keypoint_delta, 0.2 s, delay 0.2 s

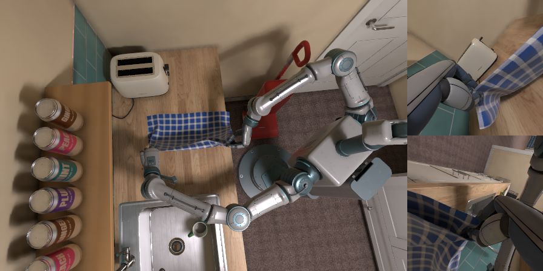R 119 1021 194, -83 50 -23, 42 31 -85, 0, tips 15 42 123, 22 54 121, 4 49 124, -13 47 120, -28 50 106. L -227 1026 154, -23 92 32, 8 35 -93, 0, tips 19 -45 121, 21 -59 122, 7 -49 124, -13 -48 119, -28 -50 106. Camera 1358, 0 98 22, 100 0 0

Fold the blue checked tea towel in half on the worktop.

R501550447507514498513515491t505534480i498481492m501488493l500501500 L496556439520502509519501509t500471482i499516495m499512494r500499500
